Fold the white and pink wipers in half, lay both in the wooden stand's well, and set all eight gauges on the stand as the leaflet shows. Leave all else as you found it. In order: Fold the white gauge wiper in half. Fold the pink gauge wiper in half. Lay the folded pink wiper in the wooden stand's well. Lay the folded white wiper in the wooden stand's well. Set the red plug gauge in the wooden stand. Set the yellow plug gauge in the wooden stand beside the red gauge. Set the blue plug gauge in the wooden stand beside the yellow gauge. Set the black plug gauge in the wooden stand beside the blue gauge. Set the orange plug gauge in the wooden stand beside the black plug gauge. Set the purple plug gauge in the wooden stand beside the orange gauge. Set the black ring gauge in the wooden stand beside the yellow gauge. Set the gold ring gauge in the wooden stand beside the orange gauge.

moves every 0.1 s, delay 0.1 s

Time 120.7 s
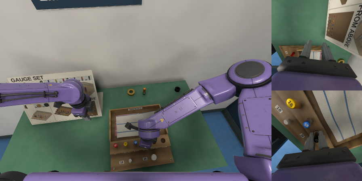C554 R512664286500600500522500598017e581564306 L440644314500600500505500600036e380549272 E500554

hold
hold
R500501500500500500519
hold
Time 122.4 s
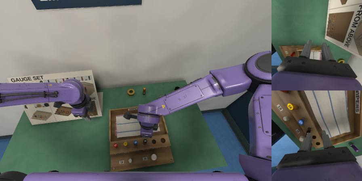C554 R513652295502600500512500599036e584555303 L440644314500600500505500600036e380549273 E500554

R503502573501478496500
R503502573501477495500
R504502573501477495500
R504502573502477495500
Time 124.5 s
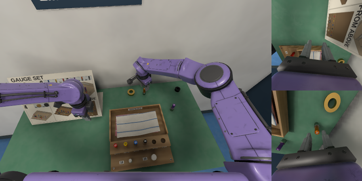C554 R516659371514598510439500580036e560569309 L440644314500600500505500600036e380549272 E500554

R500528501
R500522501
R500513500
hold
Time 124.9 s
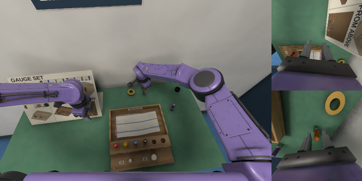C554 R516667372514598510440500580036e557575309 L441644314500600500505500600036e380549272 E500554

hold
hold
R500500500500500501464
hold
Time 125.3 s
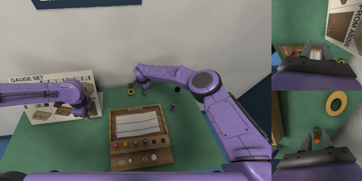C554 R516669372514598511439500580036e557576309 L440644314500600500505500600036e380549272 E500554

hold
R500500500
R500499500
R500495498
R500488495
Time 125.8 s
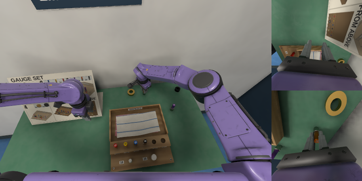C554 R516669372513599511439500580017e557576309 L440644314500600500505500600036e380549272 E500554

R501476488
R503465479
R504458469
R505457460500502500500
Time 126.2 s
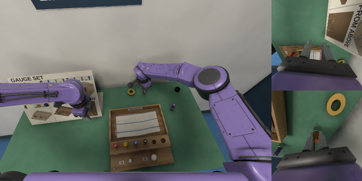C554 R516665370513598511439499580017e561571309 L441644314500600500505500600036e380549272 E500554

R506465449500505500500
R507476439499509500500
R508489430499512500500
R509497424499515499500
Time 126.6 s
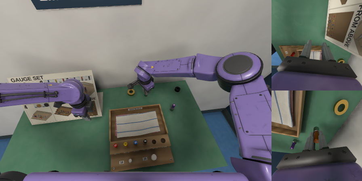C554 R518652355513598511442498582017e571558307 L440644314500600500505500600036e380549272 E500554

R510502421499516499500
R510504419499517499500
R510504419499517500500
R510504419499517500500
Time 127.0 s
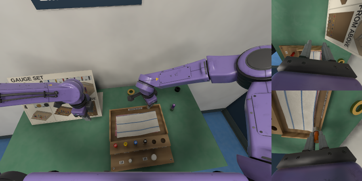C554 R520651332515598509456499590017e579552304 L440644314500600500505500600036e380549272 E500554

R510504418499518500500
R510505419499517500500
R510507425499516500500
R508509434499514500500
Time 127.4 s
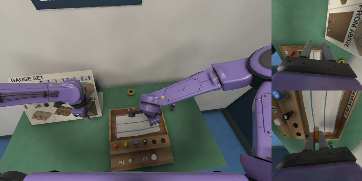C554 R523653307516598506473499596017e583550302 L440644314500600500505500600036e380549272 E500554

R506511451499511500500
R504511468
R502508484
R501504493
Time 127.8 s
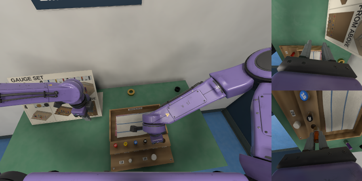C554 R525656290517598503486499599017e583553303 L440644314500600500505500600036e380549272 E500554

hold
hold
hold
hold
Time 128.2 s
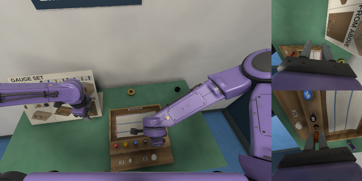C554 R526657288517599503487500599017e582554303 L440644314500600500505500600036e380549272 E500554

R499502500
R499505500
R499510500
R500514500
R500518500
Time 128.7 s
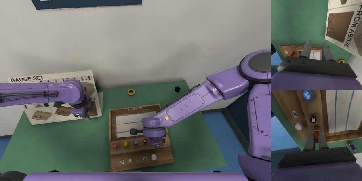C554 R525659288517599502487500599017e582554304 L440644314500600500505500600036e380549272 E500554

R500520500
R500517499
R500512500
R500507500
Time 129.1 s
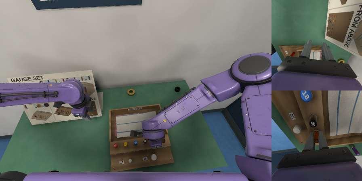C554 R525664288517599502487500599017e580558305 L440644314500600500505500600036e380549272 E500554

hold
hold
hold
R500501500500500500519
hold
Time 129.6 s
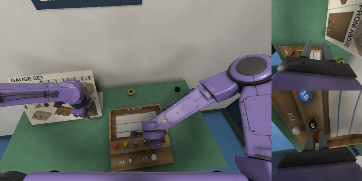C554 R525666288517598503487500599017e579559306 L440644314500600500505500600036e380549272 E500554

hold
hold
R500496499
R500490499
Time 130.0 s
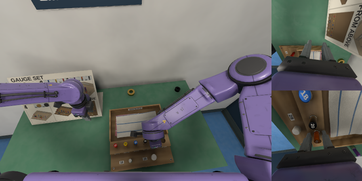C554 R525666288517598503487500599036e579560306 L440644314500600500505500600036e380549272 E500554

R500480500
R501468502
R505463508500501499500
R512464517500502498500
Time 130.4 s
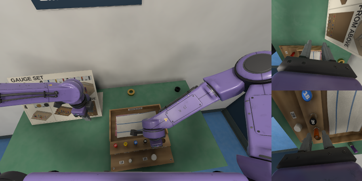C554 R525659288517599503487499599036e581556305 L441644314500600500505500600036e380549272 E500554

R521475530500504496500
R530486543500505495500
R537496552500506494500
R540501558500506494500
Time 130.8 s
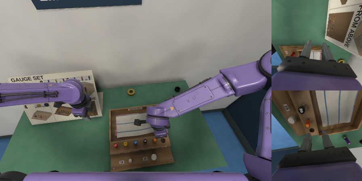C554 R532652297521598502491500600036e588549300 L441644314500600500505500600036e380549272 E500554

R542503559501506494500
R542503560501506494500
R542503560501506493500
R542504560500506493500
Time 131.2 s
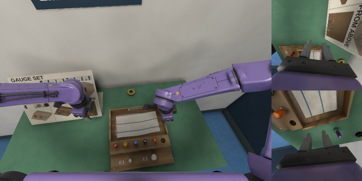C554 R543652313526597501496500600036e593548297 L440644314500600500505500600036e380549272 E500554

R540506557500506493500
R536509552500505494500
R529511541501504496500
R520512529
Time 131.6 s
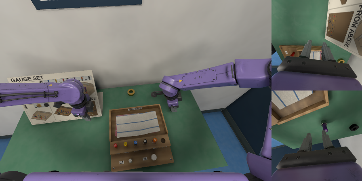C554 R557654333533594498503501600036e594550297 L440644314500600500505500600036e380549272 E500554

R512510517
hold
R502503503
R501501501
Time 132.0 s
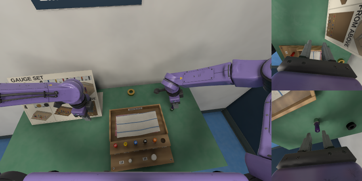C554 R561657339534594498505500600036e593552299 L440644314500600500505500600036e380549272 E500554

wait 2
R500503501
R500507502
R500514503
R500520503
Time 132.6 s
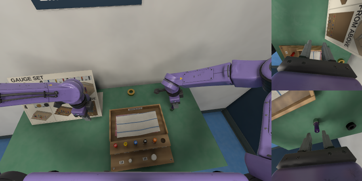C554 R561658339534594499505500600036e593553299 L440644314500600500505500600036e380549272 E500554

R500524502
R501524501
R501520500
R500514500500500500500
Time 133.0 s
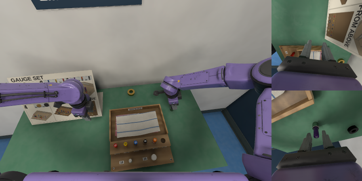C554 R561665340534594498505500600036e591557301 L440644314500600500505500600036e380549272 E500554

hold
hold
R500501499
hold
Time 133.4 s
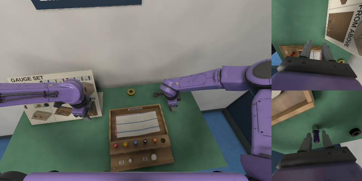C554 R561668340534594498505500600036e590560302 L441644314500600500505500600036e380549272 E500554

hold
R500500500
R500500500500500500464
hold
R500500500
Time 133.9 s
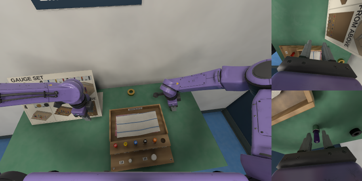C554 R561668340534594498505500600028e590560302 L440644314500600500505500600036e380549272 E500554

hold
R500499500
R499495499
R498488496
R495477488
R490468478
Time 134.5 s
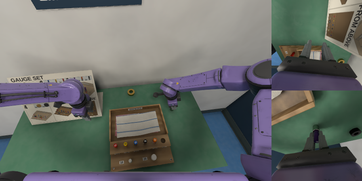C554 R561668340534594498505500600017e591559302 L440644314500600500505500600036e380549272 E500554

R484464464
R479466452
R475471441
R472475435
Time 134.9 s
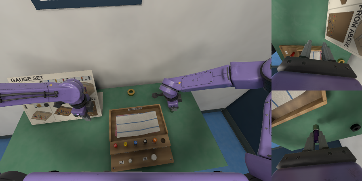C554 R558659333534594499505499600017e593551298 L440644314500600500505500600036e380549272 E500554

R471478431
R470480431
R473487435
R475497441
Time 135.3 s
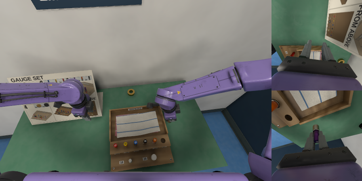C554 R548650311534594499505499600017e593545296 L440644314500600500505500600036e380549272 E500554

R480511451
R484521461
R488523472
R492520481
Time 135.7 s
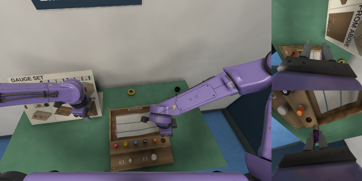C554 R542650296535594499505499600017e587547299 L441644314500600500505500600036e380549272 E500554

R495512489
hold
hold
hold
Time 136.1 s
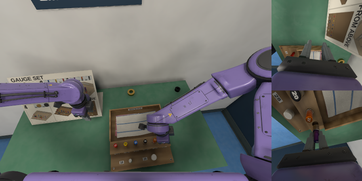C554 R539656289534594499505500600017e583551302 L441644314500600500505500600036e380549272 E500554

hold
R499502500
R499505500
R499510500
R499515500
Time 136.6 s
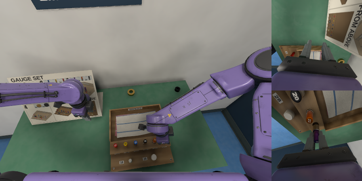C554 R539657289534594498505500600017e583551303 L440644314500600500505500600036e380549272 E500554

R499519500
R499520500
R500517500
R500512500
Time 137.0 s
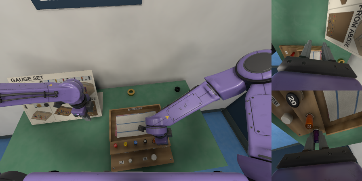C554 R538663289534594498505500600017e581555304 L440644314500600500505500600036e380549272 E500554

R500507500
hold
hold
hold
R500501500500500500519
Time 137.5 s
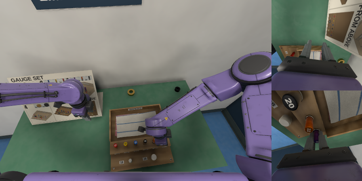C554 R538665290534594499505500600017e580557305 L440644314500600500505500600036e380549272 E500554

hold
hold
hold
R500496500
R500490500
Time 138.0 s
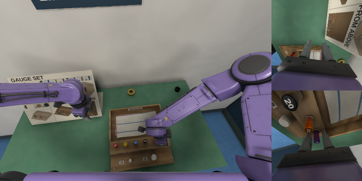C554 R539666289534594499505500600036e580557305 L441644314500600500505500600036e380549272 E500554

R501479501
R502467503
R505463511500499501500
R511468524500497501500
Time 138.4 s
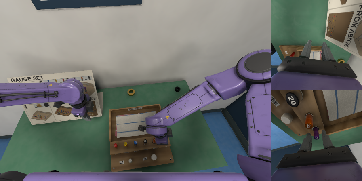C554 R539662290534594499505500600036e582554304 L441644314500600500505500600036e380549272 E500554

R517481541500495502500
R524495556500494503500
R528505566500493503500
R531510570500492504500
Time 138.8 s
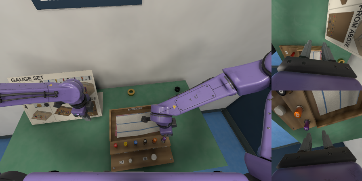C554 R542653297533594500502500600036e589547299 L441644314500600500505500600036e380549273 E500554

R532512572500492504500
R532512572500492504500
R532513572500492504500
R532513573500492503500
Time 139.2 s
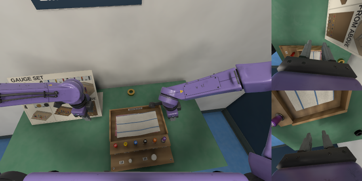C554 R552656322528596502493500600036e596549296 L440644314500600500505500600036e380549272 E500554

R532513573500492504500
R531513573500491504500
R531512573500491504500
R531512573501491504500
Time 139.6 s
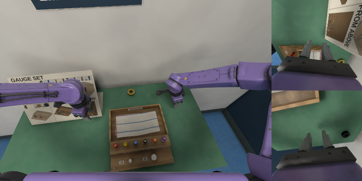C554 R561660341524597503485501599036e597554297 L440644314500600500505500600036e380549272 E500554

R531512571501492504500
R530512569500492504500
R526511560500493503500
R520509548500494502500
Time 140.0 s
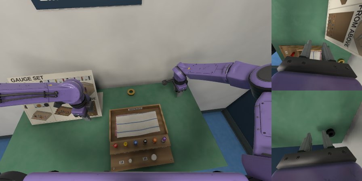C554 R572664366519598504476501597036e593564301 L440644314500600500505500600036e380549272 E500554

R512506531
R505503517501498501500
hold
hold
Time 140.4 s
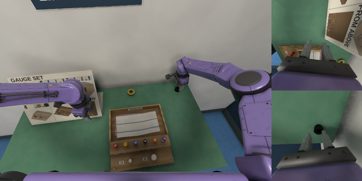C554 R577666378517598504471501596036e587572304 L440644314500600500505500600036e380549272 E500554

R500500501
hold
hold
R501505502500500500526
R501510503
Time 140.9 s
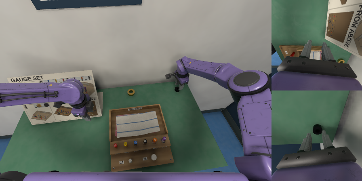C554 R577666379517598505471500596036e587573304 L440644314500600500505500600036e380549272 E500554

R501519504
R501526503
R501526502
R501521501
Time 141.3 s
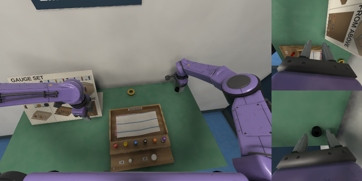C554 R578672380517598505471500596062e585577305 L440644314500600500505500600036e380549272 E500554

R500512500
R499506500
hold
hold
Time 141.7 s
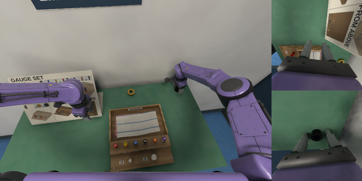C554 R578676380517598505471500596062e583581305 L440644314500600500505500600036e380549272 E500554

hold
R501500500500500500460
R501500500500500500460
R501500500500500500460
R500500500
hold
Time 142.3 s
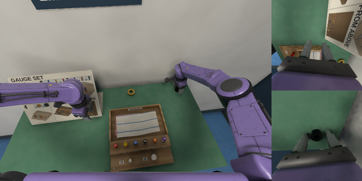C554 R578676380517598505471500596062e583581305 L440644314500600500505500600036e380549272 E500554

hold
R500500500500500500461
hold
R500499499
R499495498
R497488496
